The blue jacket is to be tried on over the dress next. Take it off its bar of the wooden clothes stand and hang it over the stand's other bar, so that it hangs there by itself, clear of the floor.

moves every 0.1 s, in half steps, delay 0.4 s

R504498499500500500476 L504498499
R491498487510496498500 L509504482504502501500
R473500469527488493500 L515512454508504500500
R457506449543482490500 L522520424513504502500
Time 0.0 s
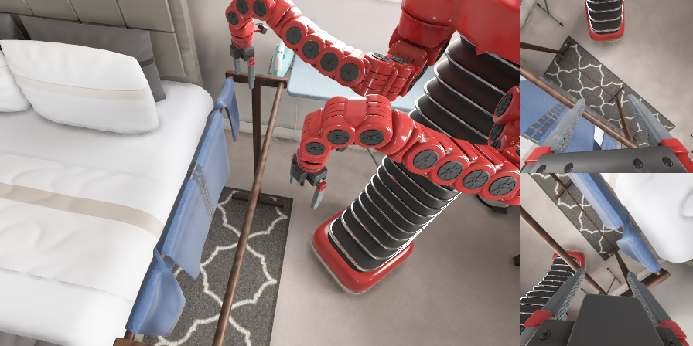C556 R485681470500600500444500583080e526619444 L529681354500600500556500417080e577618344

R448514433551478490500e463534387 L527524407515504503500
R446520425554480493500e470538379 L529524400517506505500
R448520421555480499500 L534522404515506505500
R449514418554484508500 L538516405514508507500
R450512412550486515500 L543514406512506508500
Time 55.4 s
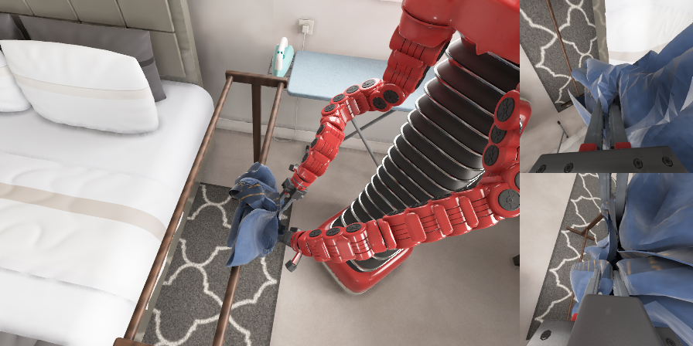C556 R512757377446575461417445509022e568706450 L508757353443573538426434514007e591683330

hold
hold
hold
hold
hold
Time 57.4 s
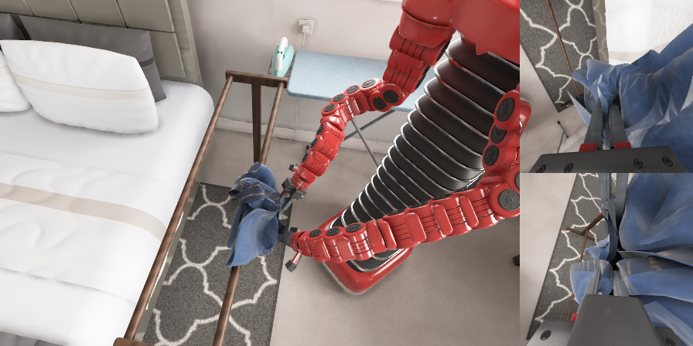C556 R512757377446575461417445509022e568706450 L508757353443573538426434514007e591683330

hold
hold
hold
hold
hold
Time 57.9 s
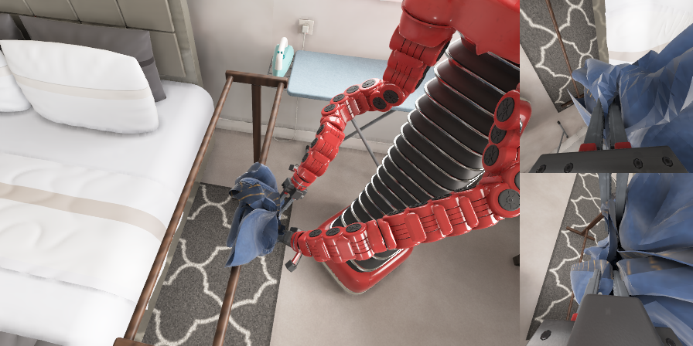C556 R512757377446575461417445509022e568706450 L508757353443573538426434514007e591683330

hold
hold
hold
hold
hold
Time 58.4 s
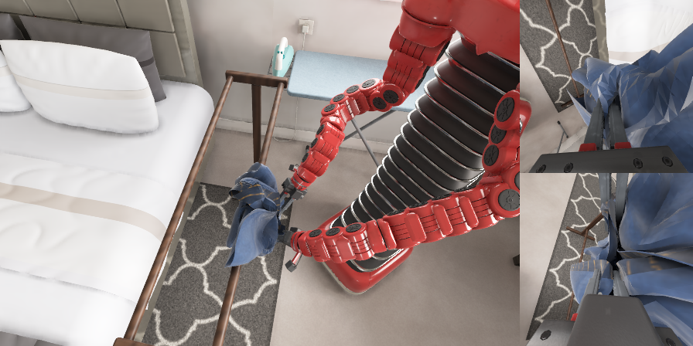C556 R512757377446575461417445509022e568706450 L508757353443573538426434514007e591683330

hold
hold
hold
hold
hold
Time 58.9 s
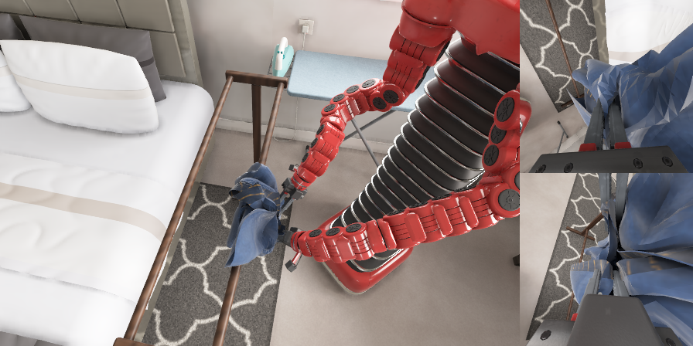C556 R512757377446575461417445509022e568706450 L508757353443573538426434514007e591683330

hold
hold
hold
hold
hold
hold
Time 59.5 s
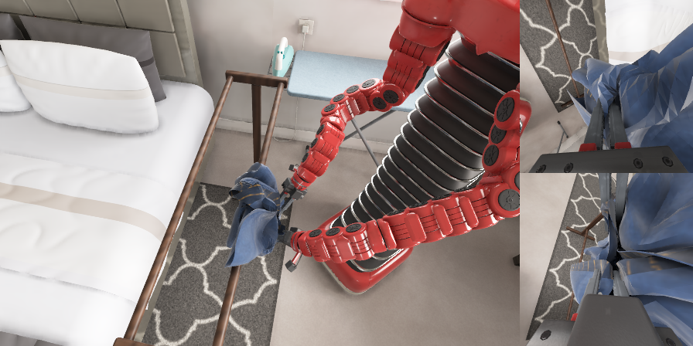C556 R512757377446575461417445509022e568706450 L508757353443573538426434514007e591683330

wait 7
R502482500501500504500 L502480500
R502468500502500510500 L502462500500500502500
R502456500503500514500 L502448500501500504500
R502450502503500514500 L502442502
R502448500503500514500 L502440502501500506500e508458488
R500450500501500514500 L502444502e497444484
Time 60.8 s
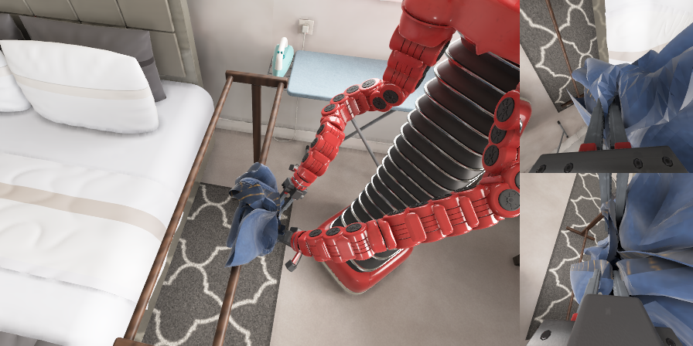C556 R512756377446574461417444509022e568706450 L508756353443573538426434514007e591683330

R500464500 L502458502e495454487
Le492468491
R502490502501500504500
hold
hold
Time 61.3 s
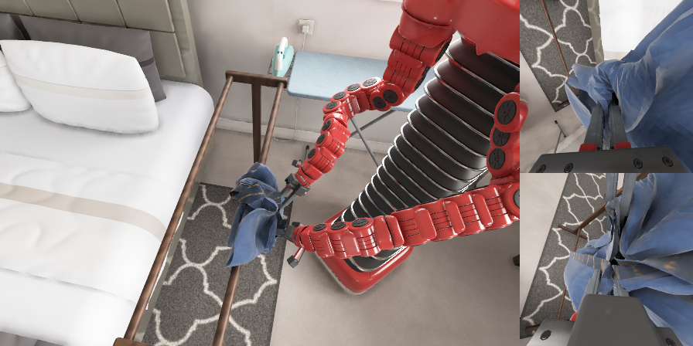C556 R512747377439570462423437508022e568703451 L508746354441571539428432514007e593674328

hold
hold
hold
R500498502 L500498502
R498498502 L499498504
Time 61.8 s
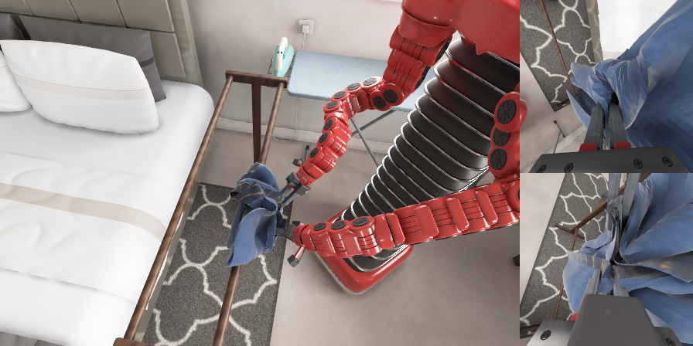C556 R512746377438568462424435508022e569702451 L508744353441571539428432514007e592670327

hold
R498498502 L501498504
hold
hold
hold
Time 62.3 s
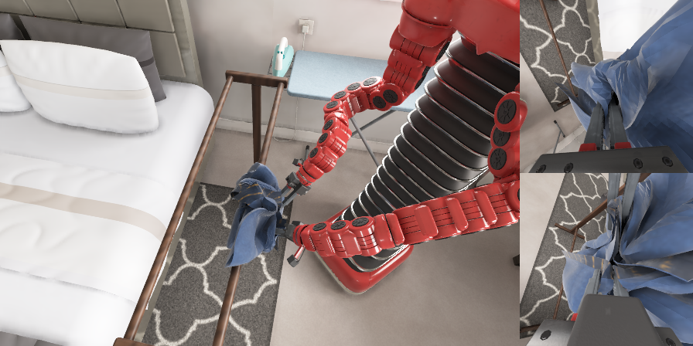C556 R512746377438568462424435508022e569702451 L507744353441571539428432514007e592670327

hold
hold
hold
hold
hold
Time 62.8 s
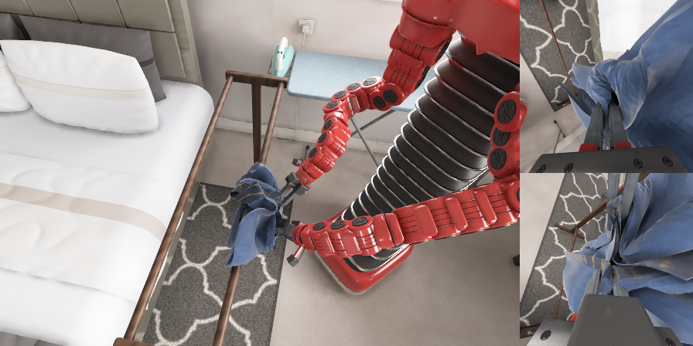C556 R512746377438568462424435508022e568702451 L507744354441571539428432514007e591670328

hold
hold
hold
hold
hold
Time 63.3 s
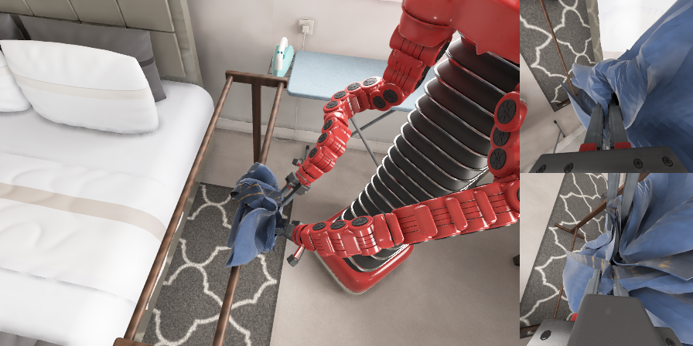C556 R512746377438568462424435508022e568702451 L507744354441571539428432514007e591670328

hold
hold
hold
hold
hold
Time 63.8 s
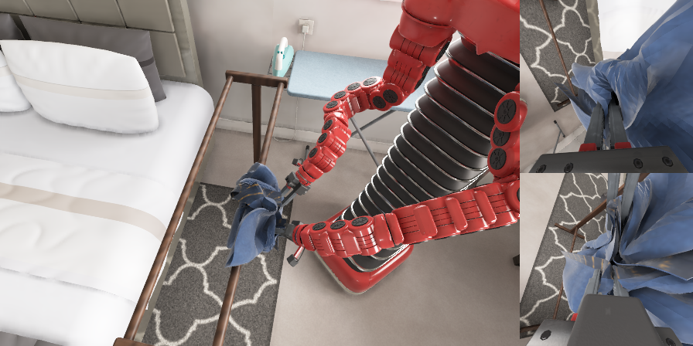C556 R512746377438568462424435508022e568702451 L507744354441571539428432514007e591670328

hold
hold
hold
hold
hold
hold
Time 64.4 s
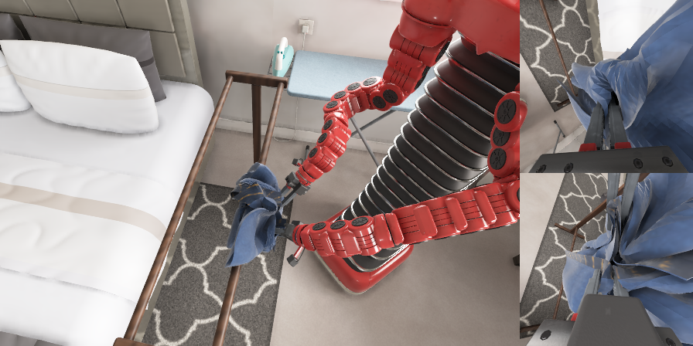C556 R512746377438568462424435508022e568702451 L507744354441571539428432514007e591670328

hold
hold
hold
hold
hold
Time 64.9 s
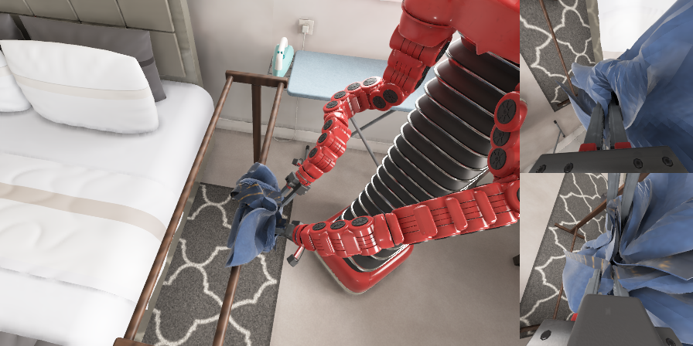C556 R512746377438568462424435508022e568702451 L507744354441571539428432514007e591670328

hold
hold
hold
hold
hold
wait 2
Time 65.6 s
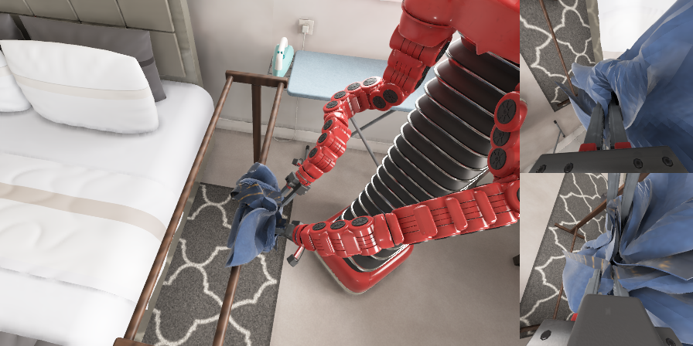C556 R512746377438568462424435508022e568702451 L507744354441571539428432514007e591670328

hold
hold
hold
hold
hold
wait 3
